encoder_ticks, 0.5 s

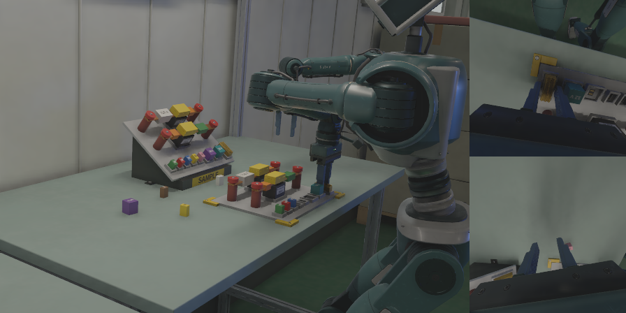R joints 111 73 -112 114 -86 86 -55, 398 -347 127, 0 0 -100, -100 -7 0, 36. L joints 89 -16 -104 101 -94 77 -77, 228 -141 31, 0 1 -100, 24 97 1, 28. Torso joints 368. Base. Camera -12 1431 480, 30 -92 -24, -94 -32 7
3306,2879,779,3340,1075,3029,1426,36,3058,1867,859,3194,979,2921,1176,28,368,0,0,2048

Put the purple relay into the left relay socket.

3306,2879,779,3340,1075,3029,1427,36,3116,1971,920,3279,1023,2961,1301,46,368,0,0,2048
